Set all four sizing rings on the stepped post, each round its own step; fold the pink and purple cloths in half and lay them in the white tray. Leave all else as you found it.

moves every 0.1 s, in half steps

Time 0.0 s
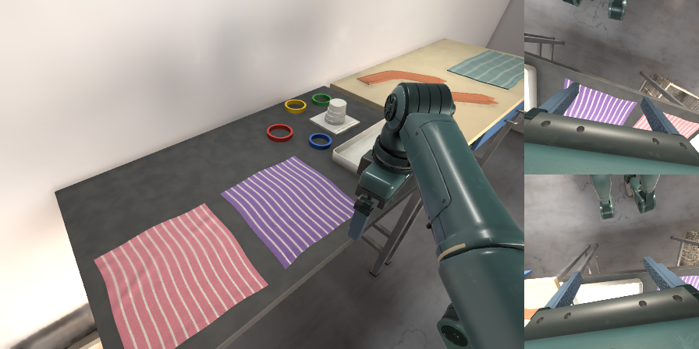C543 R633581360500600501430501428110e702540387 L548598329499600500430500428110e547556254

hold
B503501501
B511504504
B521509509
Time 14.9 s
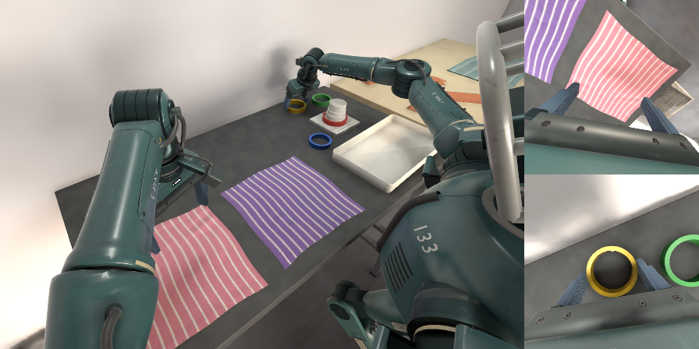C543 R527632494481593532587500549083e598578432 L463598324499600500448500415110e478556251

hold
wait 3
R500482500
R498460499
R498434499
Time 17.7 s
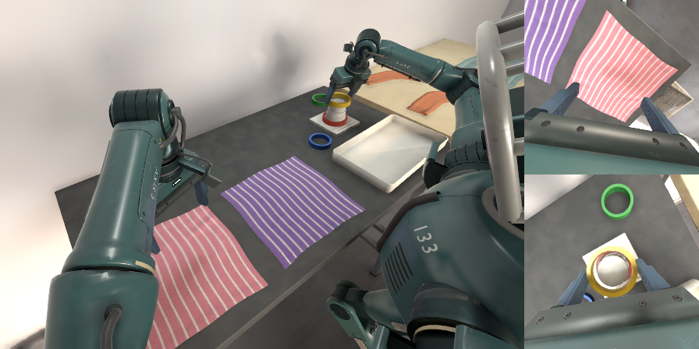C543 R561613468485593534592500538082e638584426 L463598324499600500448500415110e478556251

R500552500
R501546498
R501534498
R500524500
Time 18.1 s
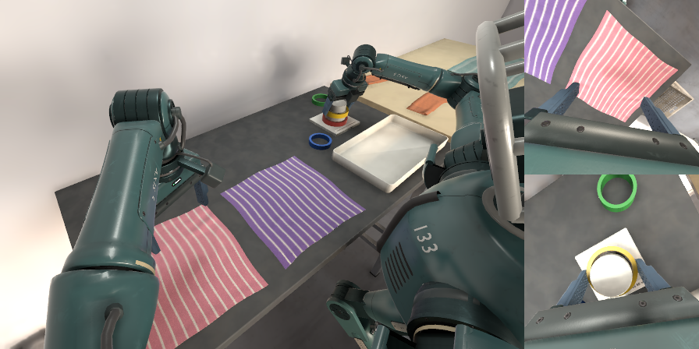C543 R561622468485593534592500538083e640586426 L463598324499600500448500415110e478556251

R500522500
R500514500
hold
R499502502
hold
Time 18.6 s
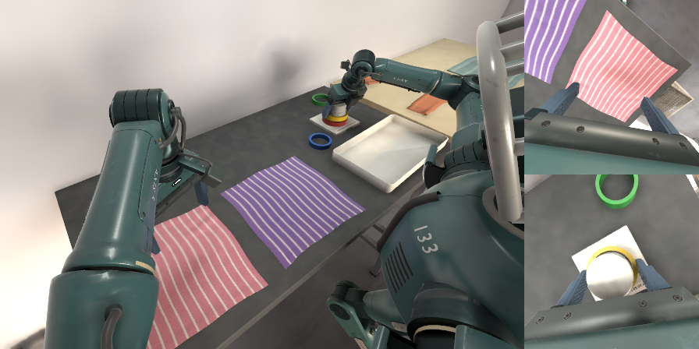C543 R561625468485593534592501538082e640587426 L463598324499600500448500415110e478556251

R499502502500500500514
hold
hold
hold
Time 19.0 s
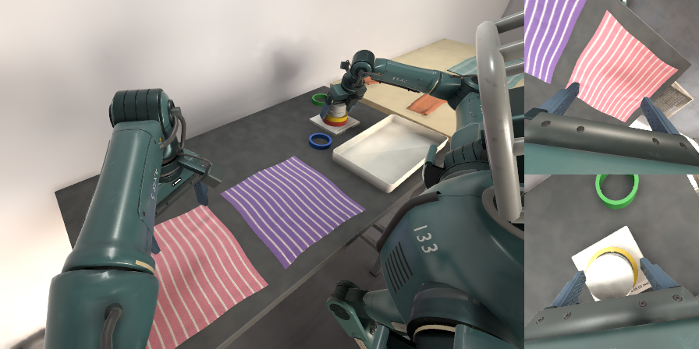C543 R561625468485593534592501538096e640587426 L463598324499600500448500415110e478556251

hold
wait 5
R502480501
R502458501
R500432500
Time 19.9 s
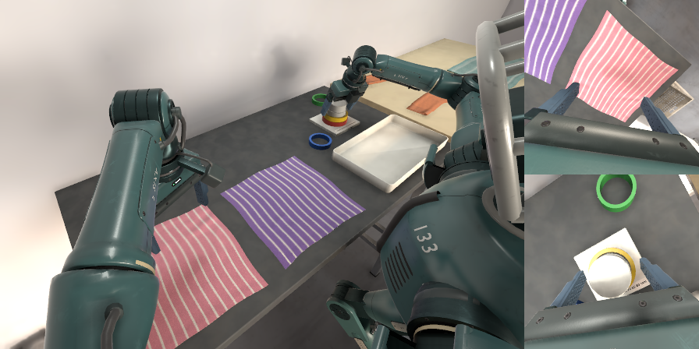C543 R561621468485593534592501538096e640586426 L463598324499600500448500415110e478556251

R497420507500500500513
R492438542500502500500e471462508
R490468580500504500500
R489488599500504500500
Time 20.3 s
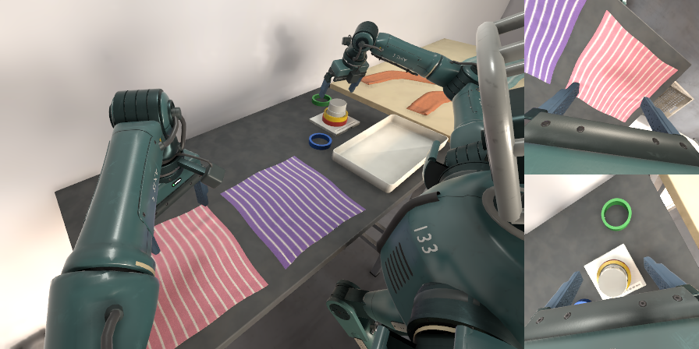C543 R560608477485593535593501537109e634579428 L463598324499600500448500415110e478556251

R487502603501504498500
R487504604501506498500
R488506601502506501500
R490520584502504501500
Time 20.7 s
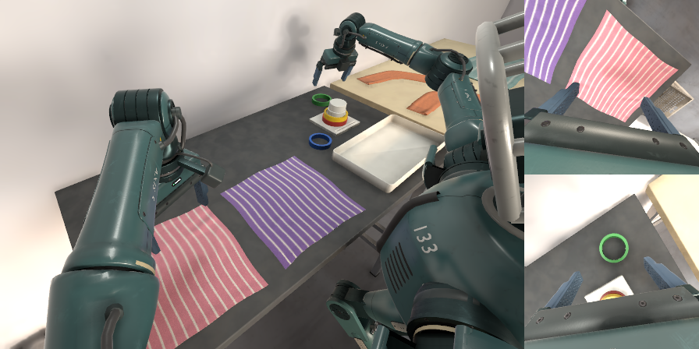C543 R557608499487593534594501533109e619573430 L463598324499600500448500415110e478556251

R493536562503502499500
R497550535
R499560514
R501550503
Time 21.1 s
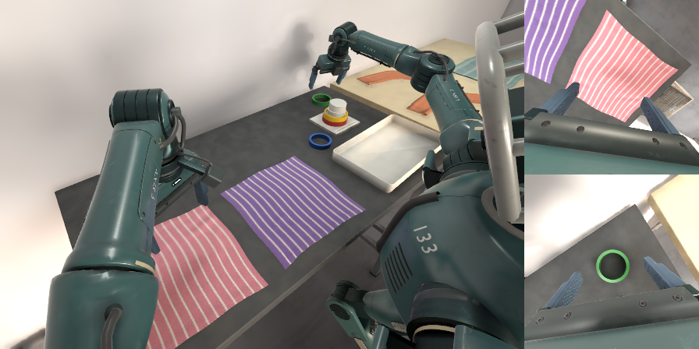C543 R555616508488593535595500533109e611575432 L463598324499600500448500415110e478556251

R500536500
R500518500
hold
hold
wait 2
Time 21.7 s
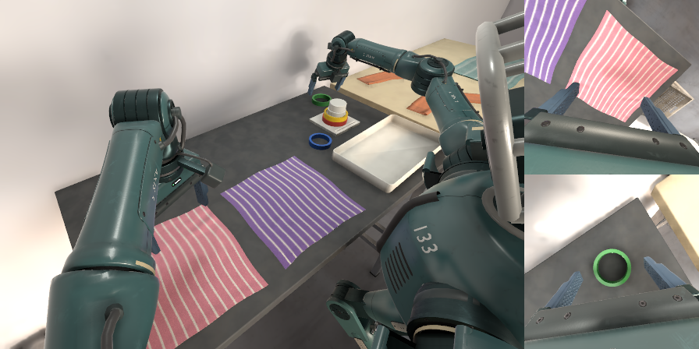C543 R555622508488593535595500533109e612577432 L463598324499600500448500415110e478556251

R500512500500502500485
R497524501
R497534501500500500500
R497538501
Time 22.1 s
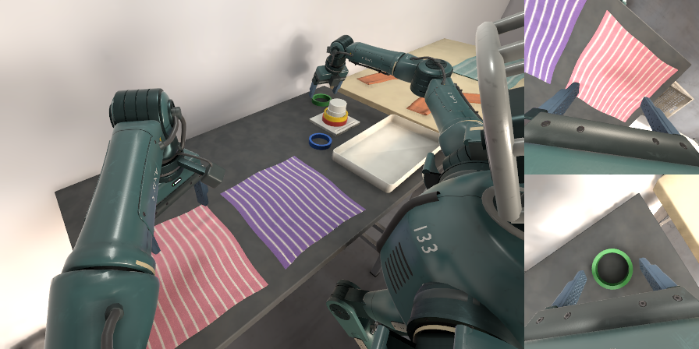C543 R555627508488593536595500532094e612578432 L463598324499600500448500415110e478556251

R500532500
R500522500
R500510500e497496501
hold
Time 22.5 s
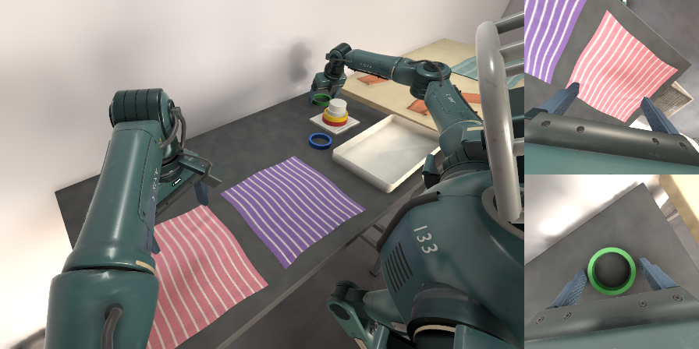C543 R555632508488593535595500532094e612579432 L463598324499600500448500415110e478556251

hold
R500500500500500500472
hold
hold
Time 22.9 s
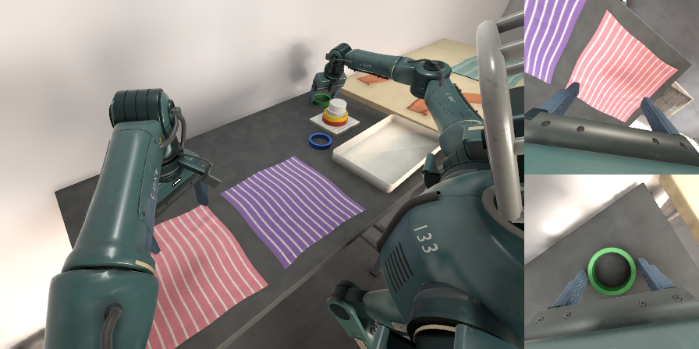C543 R555632508488593535595500532085e612579432 L463598324499600500448500415110e478556251

hold
hold
hold
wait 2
R500482500
